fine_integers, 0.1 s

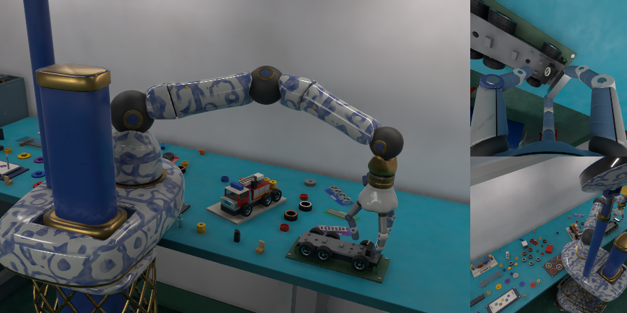R 128 -605 83, 0 0 -100, -11 -99 0, 62, tips 0 -39 147, 34 20 147, -34 20 147. Base. Camera -1038 -637 757, 88 29 -39, 33 -94 2
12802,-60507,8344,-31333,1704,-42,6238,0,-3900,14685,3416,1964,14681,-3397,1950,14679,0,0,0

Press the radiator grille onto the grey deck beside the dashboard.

12785,-60369,7817,-31266,1837,65,4769,0,-3923,14690,2797,1856,14599,-2712,1852,14618,-12,10,0
